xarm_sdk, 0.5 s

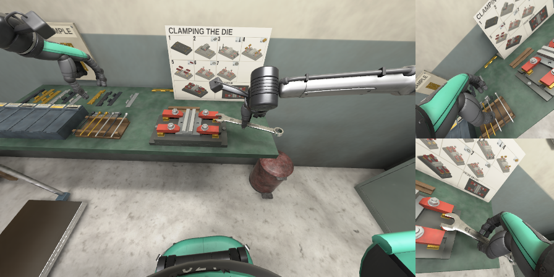R 481 -172 102, 6 -1 -100, 88 -46 6, 14, tips 15 31 124, 24 60 125, 7 60 125, -10 43 56, -22 42 51. L 558 298 204, 1 0 -100, -96 26 0, 54, tips 15 -12 125, 23 -81 126, 6 -81 125, -10 -40 66, -21 -39 59. Base. Camera 143 -8 428, 64 -7 -76, -9 -100 1
right.set_servo_cartesian([481.5, -172.2, 102.2, 176.5, -1.3, 62.5])
right.set_gripper_position(127)
right.move_thumb(15.1, 31.0, 124.3)
right.move_index(24.0, 60.4, 125.0)
right.move_middle(6.9, 60.3, 124.6)
right.move_ring(-10.1, 42.8, 55.7)
right.move_little(-21.8, 41.7, 50.8)
left.set_servo_cartesian([557.8, 298.3, 203.7, -179.7, 0.3, -105.3])
left.set_gripper_position(477)
left.move_thumb(14.7, -12.0, 124.5)
left.move_index(23.4, -80.8, 125.7)
left.move_middle(6.1, -81.1, 125.1)
left.move_ring(-9.7, -40.2, 65.8)
left.move_little(-21.2, -38.8, 59.2)
base.move(0.0, 0.0, 0.0)

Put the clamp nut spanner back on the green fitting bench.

right.set_servo_cartesian([534.2, -242.7, 69.1, 176.6, -3.4, 17.3])
right.set_gripper_position(0)
right.move_thumb(17.0, 53.5, 116.3)
right.move_index(22.1, 49.4, 121.0)
right.move_middle(5.9, 50.3, 119.7)
right.move_ring(-10.2, 42.6, 55.8)
right.move_little(-21.4, 41.7, 50.8)
left.set_servo_cartesian([558.0, 298.4, 203.4, -179.7, 0.3, -105.3])
left.set_gripper_position(478)
left.move_thumb(14.9, -12.0, 124.5)
left.move_index(23.4, -81.0, 125.7)
left.move_ring(-9.8, -40.3, 65.3)
left.move_little(-20.8, -39.3, 58.4)
base.move(0.1, -0.1, 0.0)
